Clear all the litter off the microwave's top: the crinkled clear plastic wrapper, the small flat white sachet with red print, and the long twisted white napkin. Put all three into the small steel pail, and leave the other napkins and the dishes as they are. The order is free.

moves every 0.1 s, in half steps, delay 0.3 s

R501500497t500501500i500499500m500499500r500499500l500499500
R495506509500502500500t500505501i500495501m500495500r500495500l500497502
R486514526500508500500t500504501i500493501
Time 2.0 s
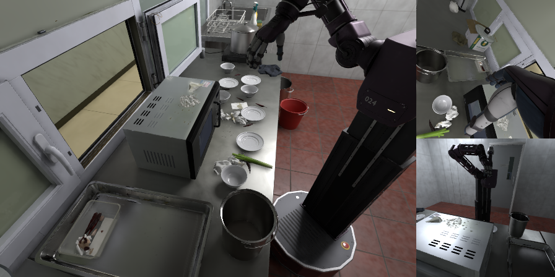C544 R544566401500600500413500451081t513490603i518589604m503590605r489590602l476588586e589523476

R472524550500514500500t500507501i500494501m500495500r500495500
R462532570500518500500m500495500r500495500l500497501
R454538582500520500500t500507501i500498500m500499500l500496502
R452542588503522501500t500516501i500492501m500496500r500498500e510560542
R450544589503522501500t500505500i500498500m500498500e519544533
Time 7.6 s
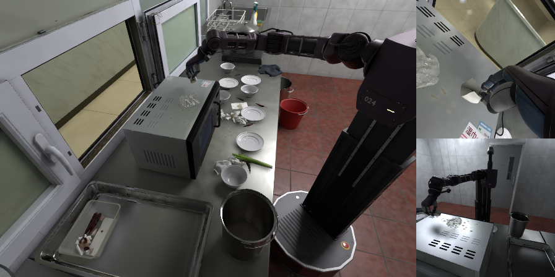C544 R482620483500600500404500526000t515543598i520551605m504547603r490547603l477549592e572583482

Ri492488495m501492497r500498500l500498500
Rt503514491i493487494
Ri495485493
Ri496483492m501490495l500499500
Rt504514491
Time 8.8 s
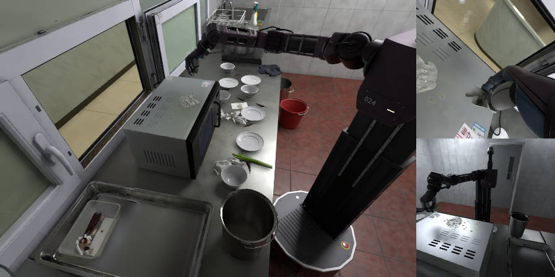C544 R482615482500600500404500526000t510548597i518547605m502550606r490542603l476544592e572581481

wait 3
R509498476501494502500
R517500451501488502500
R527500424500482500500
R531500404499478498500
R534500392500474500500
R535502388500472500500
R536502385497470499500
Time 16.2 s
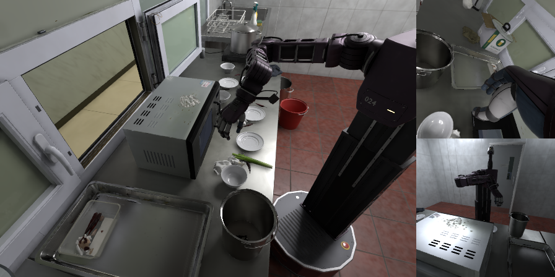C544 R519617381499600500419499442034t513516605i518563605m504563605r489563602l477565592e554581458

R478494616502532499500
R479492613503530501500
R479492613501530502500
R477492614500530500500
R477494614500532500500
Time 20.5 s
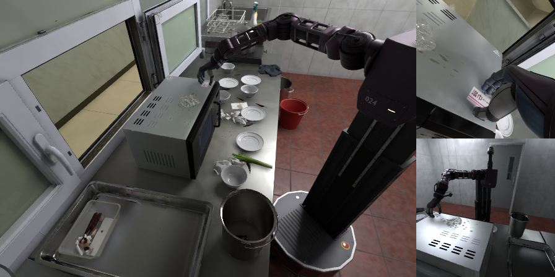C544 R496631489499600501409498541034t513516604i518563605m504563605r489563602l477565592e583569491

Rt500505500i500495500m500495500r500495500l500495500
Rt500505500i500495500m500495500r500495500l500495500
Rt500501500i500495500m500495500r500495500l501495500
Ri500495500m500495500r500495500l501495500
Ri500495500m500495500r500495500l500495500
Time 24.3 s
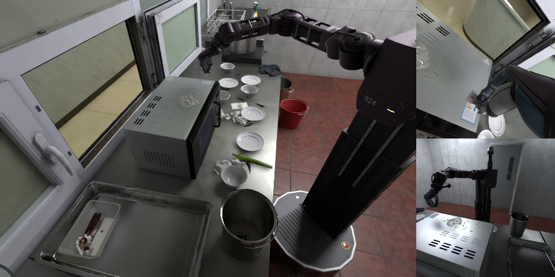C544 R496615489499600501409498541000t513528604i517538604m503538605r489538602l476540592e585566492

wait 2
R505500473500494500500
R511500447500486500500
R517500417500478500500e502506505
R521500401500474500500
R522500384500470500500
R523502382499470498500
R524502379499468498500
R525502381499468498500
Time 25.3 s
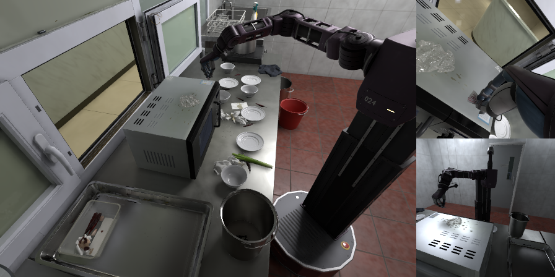C544 R499616475498600501404498528000t513528604i517538604m503538605r489538602l476540592e586567492

R523502382500468500500
R525502381500468500500
R525502381499468498500
R523500382499468498500
R523502382499468498500
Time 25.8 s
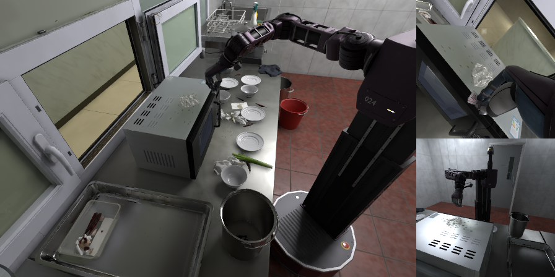C544 R505616445498600501400498501000t513528604i517538604m503538605r489538602l476540592e581569489

R525502381500468500500
R525502381500468500500e451522450
R525500381500468500500e451520445
R523500382499470498500e450516437
R525502381499470498500
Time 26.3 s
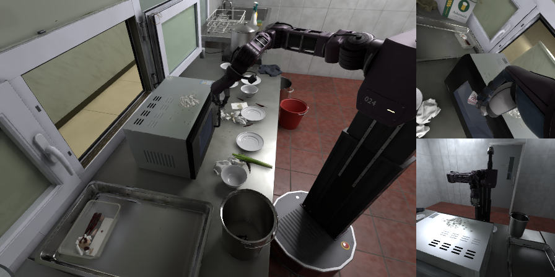C544 R511617419499600501403499476000t513528604i517538604m503538604r489538602l476540592e569576480

R525502381500470500500
R526502383498468501500
R526502383498468501500e462500421
R526502383500468500500e465494417
R526500383500470500500e470498415
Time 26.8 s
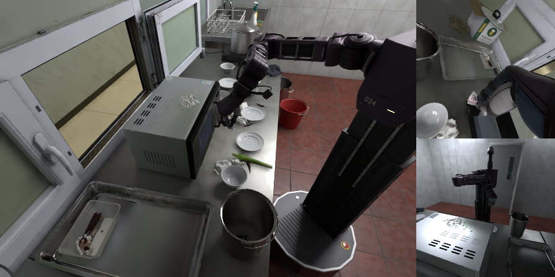C544 R518617386500600501415500448000t513528604i517538604m503538604r489538602l476540592e556581462

R526500383500470500500
R526500383500468500500
R526504383498470501500m500498500
R526516387498480501500
R525532392
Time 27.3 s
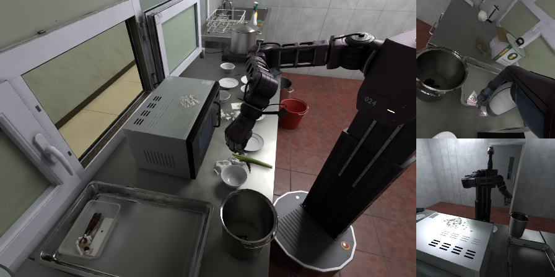C544 R524618356500600501432500427000t513528604i517538604m503538604r489538602l476540592e548582440

R521562411t501508498
R516588438
R509608467498500501500
R504616489
R502612499
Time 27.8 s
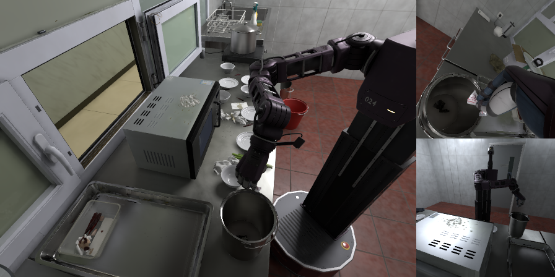C544 R530625328500600501444501417000t513528604i517538604m503537605r489538602l476540592e548586415

R501602502
R503580501t501506498i500499499m500501499r500502500l500503500
R504558500t500502500i500506501m500509501r500508500l500507500
R503530501t500492500i500519501m499522502r500518500l500517501
Rt500491501i500520502m500517501r500518500l499516501
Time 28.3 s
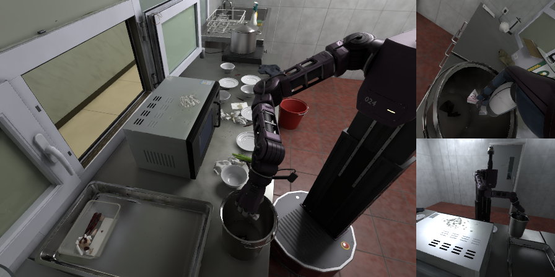C544 R530652324500600500444500417000t512529604i517538604m503537605r489538602l476540592e553600410

Rt500491500i500517500m501511499r500512500l500510500
Rt500496500i500508499m501505499r500506500l501507499
hold
hold
hold
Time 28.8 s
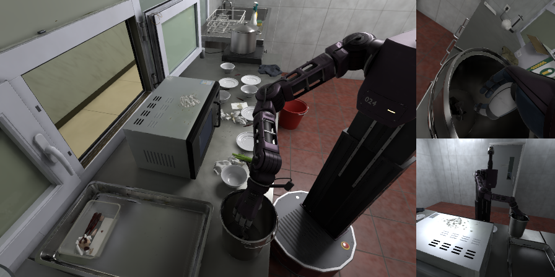C544 R531660324500600500444500417022t512521605i517556606m503556606r489557602l476557593e555604409

hold
Ri500499500
hold
hold
hold
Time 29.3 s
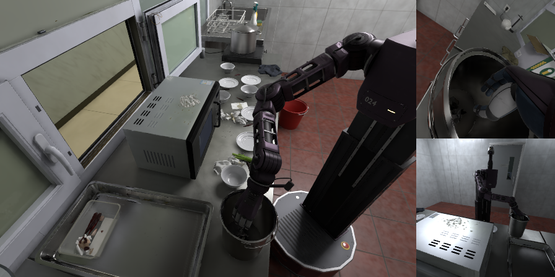C544 R531660324500600500444500417027t512520604i517559605m503559605r489559602l477561592e555604409

hold
R504498500
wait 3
R504476498
R504450498
R502422499e480458509
R503404501t500494500i500507500m500506500r500506500l500507500
R502392504t500482500i500519500m500518500r501515500l500515500
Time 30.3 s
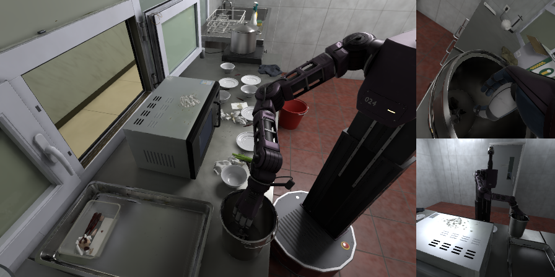C544 R531657324500600500444500417026t512520604i517558605m503559605r489559602l477561592e555604410

R499390512t500482500m500518500l500515499
R491396528i500512500r500513499
R483408549502502499500l500504498
R474428573502508499500
R468450589500514500500e492470578
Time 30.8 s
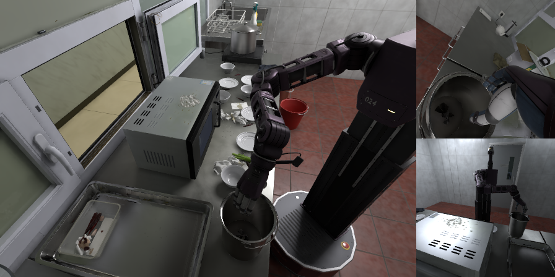C544 R530632326500600500444500417059t512504605i517575605m503575606r490573603l477576591e550592412

R463472598500520500500
R460484601500524500500
R461492603502526499500
R461492603502526499500
R461492603500524500500
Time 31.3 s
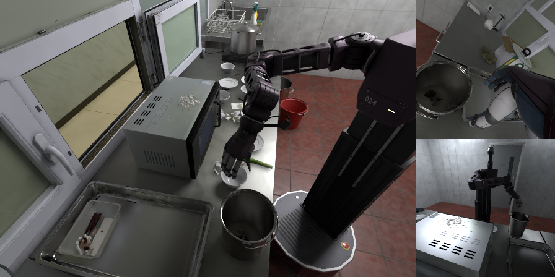C544 R521618347499600500435499424064t512501604i517578605m503578605r489578602l477576591e547584429

R461492603500524500500
R459492604500526500500e523484571
R461490603502526499500e524478566
R461490603502526499500
R463492602500524500500
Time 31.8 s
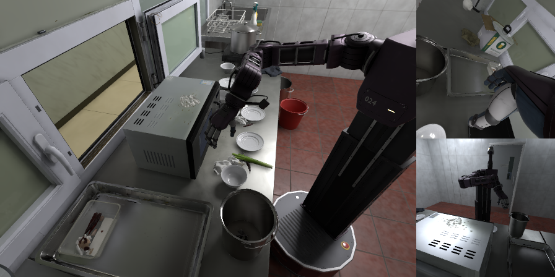C544 R511616373500600500420500440065t512501604i517578605m503578605r489578602l477576591e551582449

R459492604500524500500
R459492604500524500500
R460492601501526502500
R460492601503526501500
R460492601502526499500
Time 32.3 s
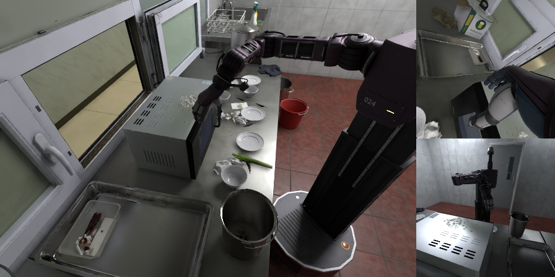C544 R500614400500600499409500459065t512501604i517578605m503578605r489578602l477576591e557578465

R460490601500524500500
R461492603501524502500
R461492603501524502500e515488518
R464496595500524500500e509486511
R466500586500522500500e504492505
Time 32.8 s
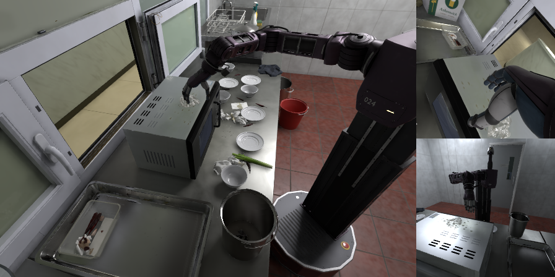C544 R488613427500600500402500480065t512501604i517578605m503578605r489578602l477576591e563576473

R477512561503516501500
R485516540503512501500
R493512519
hold
hold
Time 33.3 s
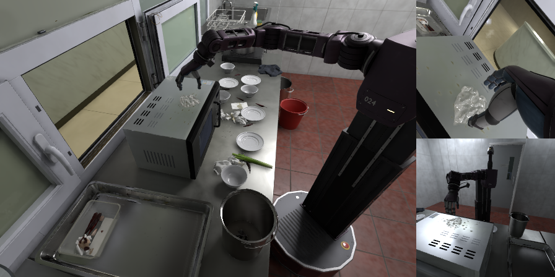C544 R480613447500600499400500497065t512501604i517578605m503578605r489578602l477576591e565574476

hold
R504500498500502500500
R502502499
R502514499
R501530497
R503548497
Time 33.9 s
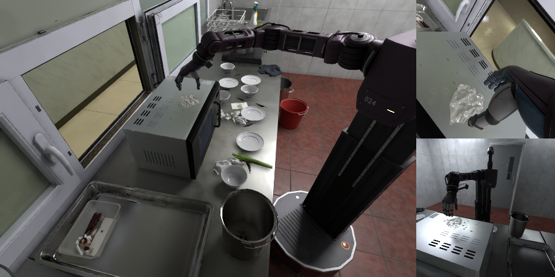C544 R479615449500600500400500501065t512501604i517578605m503578605r489578602l477576591e565575476

R501558497
R502554499
R502546499
R504530498
R504518498
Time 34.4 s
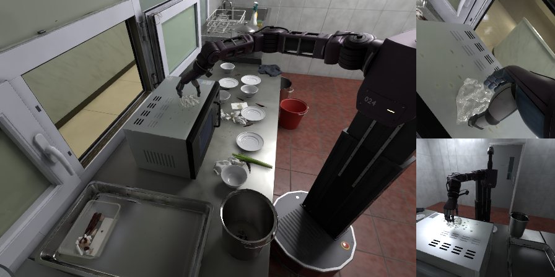C544 R479625449500600500400500501065t512501604i517578605m503578605r489578602l477576591e565577475

R504508498
hold
R502502499
Rt500507500i500494500m500494500r500493500l500496500
Rt500513500i500488500m500488500r500487500l500488500
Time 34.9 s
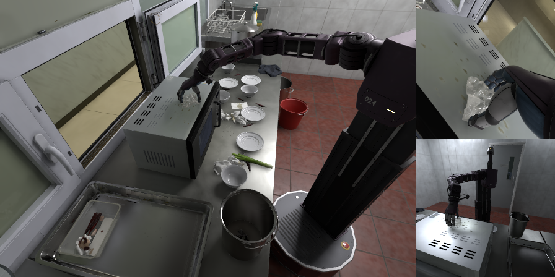C544 R479631449500600500400500501065t512501604i517578605m503578605r489578602l477576591e565579475

Rt500513500i500488500m500488500r500487500
Rt500512500i500488500m500488500r500489500
Rt500504500i500495500m500495500r500495500
Rt500503500i500495500m500495500r500496500l500498500
Rt500503500m500496500
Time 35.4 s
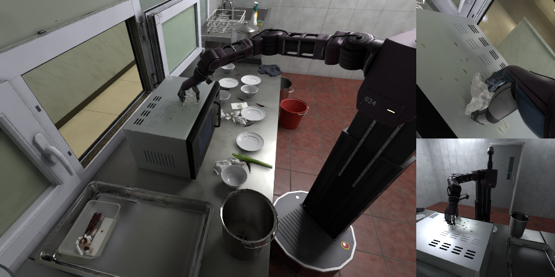C544 R479631449500600500400500501046t512510604i517568605m504569605r489567602l478565592e565579475

Rt500504500
Rt501512498i500493499r500496500l500496500
Rt502525493i500486497m500494498r500495500l500495500
Rt504532487i500481494m500491497r500495500l500495500
Rt503526488i500483494m500490497r500495500l500495500
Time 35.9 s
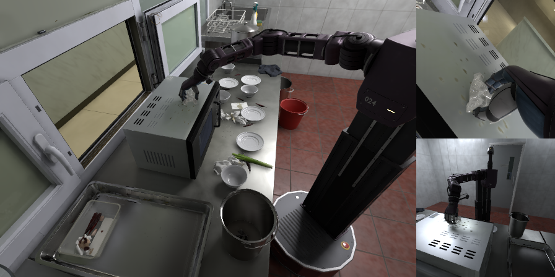C544 R479631449500600500400500501031t512517604i517561605m504560605r489560602l477562592e565579475

Rt502515493m500492498r500495500l500495500
R503490497i499488496m500494499r500495500l500495500
R503482497t502513494i499486496m500495500r500495500l500495500
R502468499t502514493i498484495m500496500r500496500l500496500
R502456499t502515492i498483494m500496500r500496500l500496500
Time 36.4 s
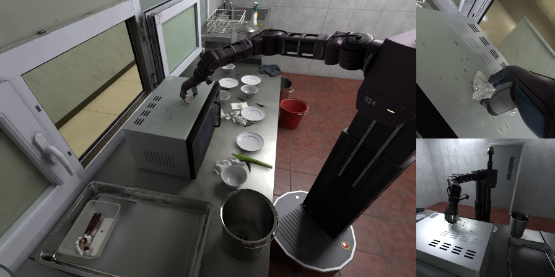C544 R479631449500600500400500501000t514541598i518550603m504549602r489552602l477554592e565580475

R502444499t503517491i498482493m500495499r500496500l500496500
R504440498i501481492m501494498r500496500
R504448498t505518490l500497500
R502462499t505519489i502480491m501493497r500498500
R502480499
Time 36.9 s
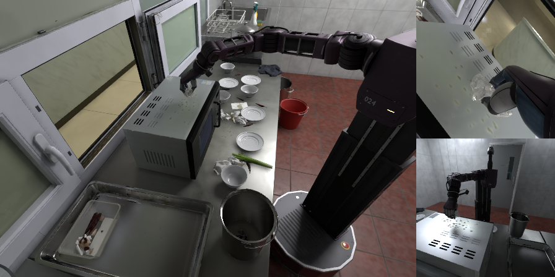C544 R479622449500600500400500501000t512541599i515549605m503547604r489546602l477547592e565577475

Rr500499500l500499500
Rm500492497
Rr500499500
Rl500499500
Rt504519489i500479491
R507500486500496500500
R515500465500492500500r500499500
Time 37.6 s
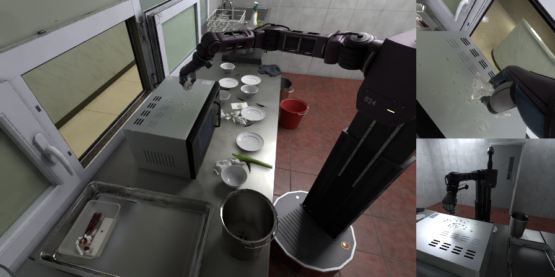C544 R479615450500600500400500501000t513542599i516550605m503546604r489543602l477544592e565576475

R525500440500486500500t502519489i497479491m501493497l500499500
R533500419500482500500
R540500405500478500500t502519488i496478490r500499500
R543500397500476500500t503520488l501499500
R544502394500474500500r500499500e486500484
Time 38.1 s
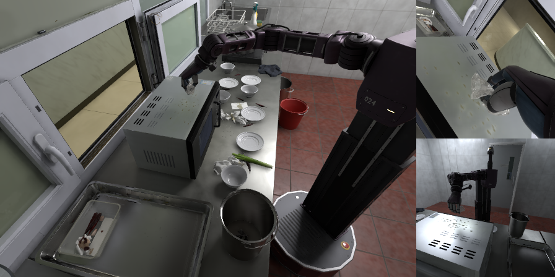C544 R482616441500600500400500494000t514543600i519549606m504544604r489542602l476543592e565576476

R545502392500474500500
R543500392500474500500i497477489m500493496r500499500l500499500
R545502392500474500500t502520487
R545502392497474499500i497476489
R544502394497476499500
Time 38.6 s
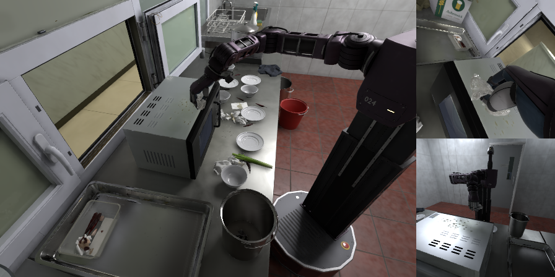C544 R493616416500600501404500473000t515543600i519550606m504544604r489540602l477542592e562577472

R544502394500474500500
R546502393500474500500
R545502392500474500500
R544502394500476500500e474506437
R546500393500474500500e476506432
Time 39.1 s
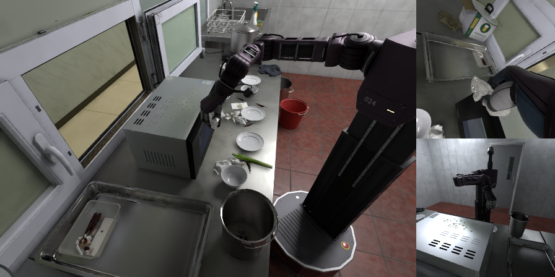C544 R504617389500600500412500452000t515543600i518550607m504544604r489540602l477541592e556580462

R546500393500474500500e477502431
R546502393500474500500
R544502394498476501500
R546502393497476499500
R545504396500476500500
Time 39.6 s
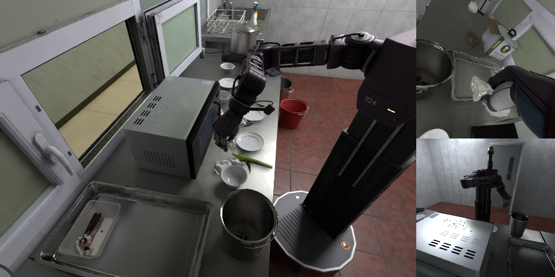C544 R515618362500600501425500434000t515543600i518550607m504543604r489540602l477541592e549582444

R544512399500476500500
R541528402498480501500
R536554415498488501500
R529582438
R519600465e516546468
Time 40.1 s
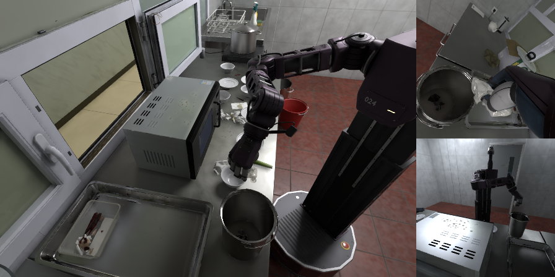C544 R526620336500600500441501419000t515543600i519550607m504543604r489540602l477541592e547584423

R509610485
R503608497
R503602501
R503586501t502518489i498478490m500494497l500501500
R503566501t500507497i498486494m500498499r500504500l500504500
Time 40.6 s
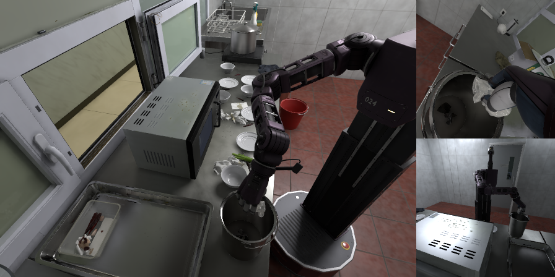C544 R531639324500600500444500417000t515543600i519550607m504543604r489540602l477541592e551594411

R503542501t498484503i499503498m500512501r500513500l499515501
R503518501t498469504i500514499m500520501r499527501l500525500
Rt498464504i500518498m500521501r500522501l500521500
Rt499478502i500515500m500515501r501513500
Rt500493500i500506500m500507500r501505499l501505499
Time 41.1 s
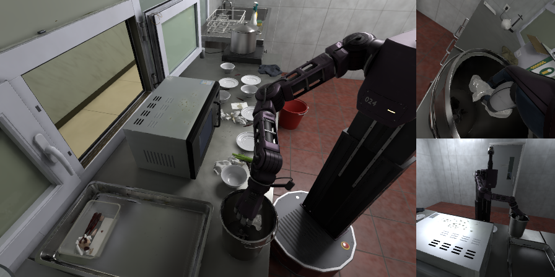C544 R531659324500600500444500417000t515542600i518551606m503545604r489544602l476546592e555604409

Rm500502500
Rt500502500i500499500
Rl500501500
hold
hold
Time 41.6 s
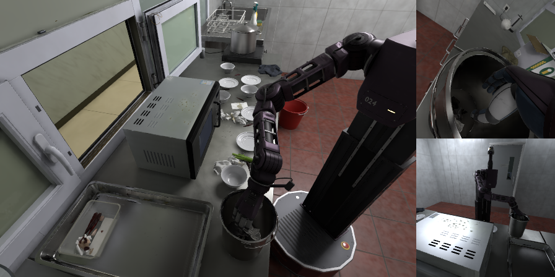C544 R531660324500600500443500418044t512511604i518567605m503567605r490567602l477568592e555605410

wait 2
R502476499
R502450499
R502420499e479458507
R504402500t500494500i500506500m500506500r500506500l500505500e476448506
R507388501t500482500i500518500m500518500r500515500l500513497e477442508
R509386505t500479499i500519500m500522500r500522500l500516495
R511392510t500484498
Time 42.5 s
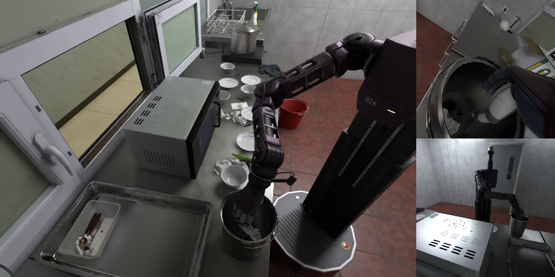C544 R531651324500600500443500418042t512512604i518567605m503567605r490567602l477569592e553601411

R514404516i500507499l500507497
R516426515
R512446512e491460513
R510470507
hold
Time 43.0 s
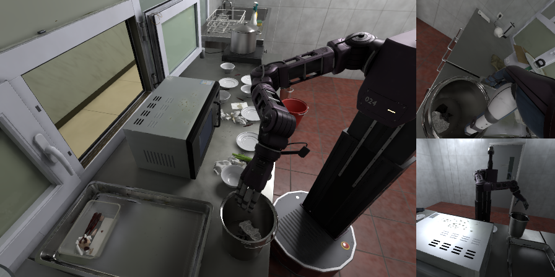C544 R532627326500600500443499418081t512491604i518587605m503588605r490589602l477586587e548587414

hold
hold
hold
hold
hold
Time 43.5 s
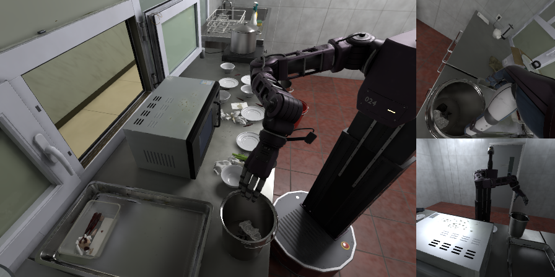C544 R534617329500600500443500418081t512490603i518588605m503589605r490590602l477586587e547582415

hold
hold
hold
hold
hold
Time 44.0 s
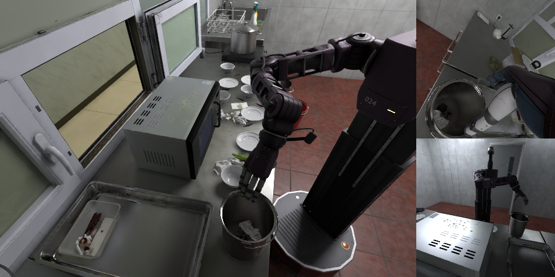C544 R534617329500600500443500418081t512490603i518588605m503589605r490590602l477586587e547582415

done
